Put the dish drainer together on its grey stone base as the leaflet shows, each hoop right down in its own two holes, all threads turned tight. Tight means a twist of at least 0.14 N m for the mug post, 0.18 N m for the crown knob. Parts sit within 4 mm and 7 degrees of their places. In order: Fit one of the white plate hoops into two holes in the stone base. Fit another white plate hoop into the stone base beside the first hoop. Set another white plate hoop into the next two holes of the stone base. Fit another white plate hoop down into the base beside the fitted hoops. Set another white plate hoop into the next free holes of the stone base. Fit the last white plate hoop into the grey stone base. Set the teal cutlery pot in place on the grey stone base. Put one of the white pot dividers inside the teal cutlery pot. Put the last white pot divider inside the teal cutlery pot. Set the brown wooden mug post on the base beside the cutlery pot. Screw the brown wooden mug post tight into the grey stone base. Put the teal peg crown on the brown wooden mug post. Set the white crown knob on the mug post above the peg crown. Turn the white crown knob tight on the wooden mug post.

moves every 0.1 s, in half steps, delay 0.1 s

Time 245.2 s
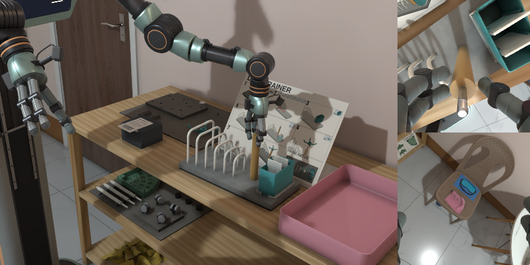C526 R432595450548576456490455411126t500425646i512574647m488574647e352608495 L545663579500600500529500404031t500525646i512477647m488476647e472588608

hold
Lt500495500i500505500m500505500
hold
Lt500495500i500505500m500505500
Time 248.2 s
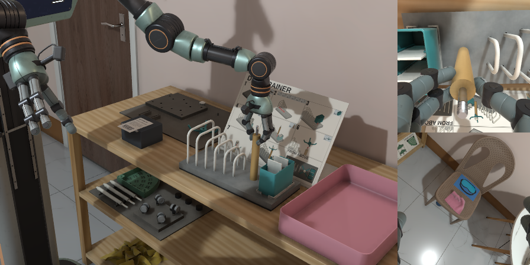C526 R432594450548576456490455411126t500425646i512574647m488574647e353608495 L546664580500600500437500578015t500517645i512483646m488488646e472588608

L489498493500606502500
L489498495500606502500
L489498495500606502500
L488498497500604502500
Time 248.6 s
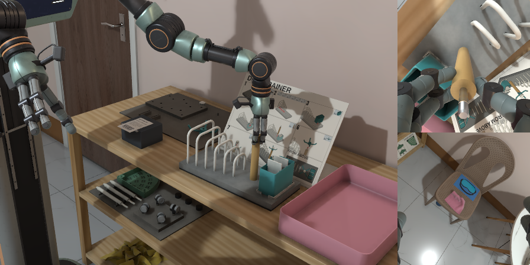C526 R432595450548576456490455411126t500425646i512574647m488574647e352608495 L546664579500600500510500600015t500518645i512484646m488489646e473588607

L488496499500604500500
L488496499500580500500
L488498499500542502500
hold
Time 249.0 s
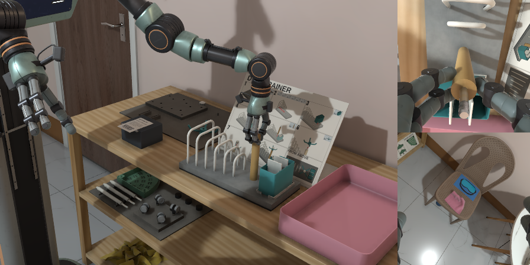C526 R432595450548576456490455411126t500425646i512574647m488574647e352608495 L546664579500600500567500574015t500519645i512484646m488490646e472588607

Lt500488495i500508497m500504498
hold
Lt500481492i500513495m500509496
Lt500476489i500517493m500513494
L488496503500520500500
L488496503500558500500t500476488i500518493m500513494
